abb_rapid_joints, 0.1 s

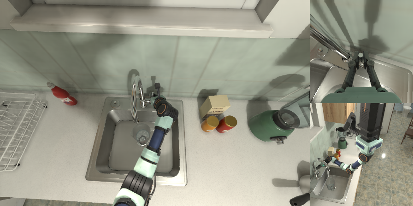R joints -18 23 76 40 -62 -47, 537 308 1038, 37 71 -60, 86 -50 -7, 11. Torso joints 518. Base. Camera 248 41 1701, 35 30 -89, 65 -76 0
MoveAbsJ [-17.5,22.5,76.5,39.9,-62.2,-47.2], vmax, fine, tool0;
g_MoveTo 10.7;
Set_torso [518.4];
Set_base [0.0,0.0,0.0];

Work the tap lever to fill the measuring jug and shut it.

MoveAbsJ [-17.6,23.4,75.0,40.3,-61.7,-47.1], vmax, fine, tool0;
g_MoveTo 0.0;
Set_base [0.1,0.1,0.0];
